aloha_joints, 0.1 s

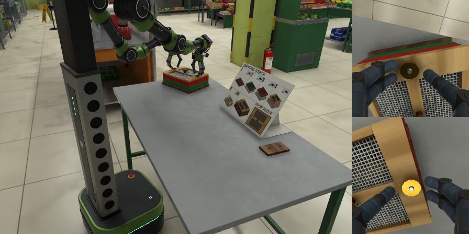R joints -20 50 37 38 -73 106, 699 72 125, -1 0 -100, -5 -100 0, 44, tips 0 -31 146, 12 29 147, -12 30 146. L joints 10 23 84 12 -68 162, 667 301 123, 0 0 -100, 99 -13 0, 37, tips 0 28 145, 12 -26 146, -12 -27 146. Torso joints 695. Base. Camera -498 -1351 746, 51 72 -46, 81 -58 -1
[0.171, 0.402, 1.458, 0.207, -1.191, 2.827, 0.30, 0.000, 0.028, 0.145, 0.012, -0.026, 0.146, -0.012, -0.027, 0.146, -0.347, 0.873, 0.647, 0.667, -1.279, 1.853, 0.35, 0.000, -0.031, 0.146, 0.012, 0.029, 0.147, -0.012, 0.030, 0.146, 0.695, 0.000, 0.000, 0.000]

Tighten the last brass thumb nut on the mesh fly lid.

[0.171, 0.398, 1.438, 0.208, -1.165, 2.821, 0.30, 0.000, 0.028, 0.145, 0.012, -0.027, 0.146, -0.012, -0.027, 0.147, -0.347, 0.882, 0.603, 0.674, -1.248, 1.829, 0.35, 0.000, -0.031, 0.145, 0.012, 0.029, 0.146, -0.012, 0.030, 0.147, 0.695, 0.000, 0.000, 0.000]
